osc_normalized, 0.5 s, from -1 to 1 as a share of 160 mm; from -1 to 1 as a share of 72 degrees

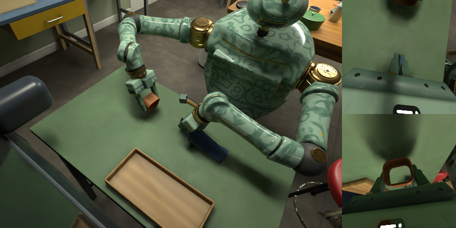R 460 -240 905, 3 46 -89, -100 5 0, 65. L 448 -89 877, -2 -50 -86, -100 5 0, 5. Base. Camera 886 125 1505, -55 -34 -76, -59 80 7

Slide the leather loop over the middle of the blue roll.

[-0.083, 0.504, -0.009, -0.019, -0.003, -0.008, 0.18, 0.002, 0.000, 0.011, 0.000, 0.000, 0.000, 1.00, 0.000, 0.000, 0.000]
